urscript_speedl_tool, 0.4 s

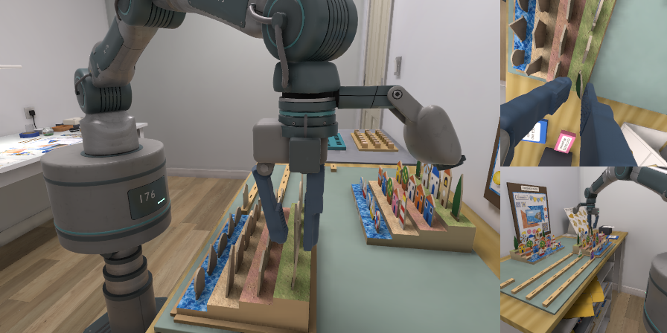R 63 203 354, 0 100 0, 98 0 -20, 20. Base. Camera 335, -1 29 96, 100 3 0

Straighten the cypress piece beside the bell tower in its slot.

speedl(in_tool([0.002, -0.024, 0.042, -0.01, 0.01, 0.00]), a=5)
rq_move(255)
set_base([0.000, 0.000, 0.000])
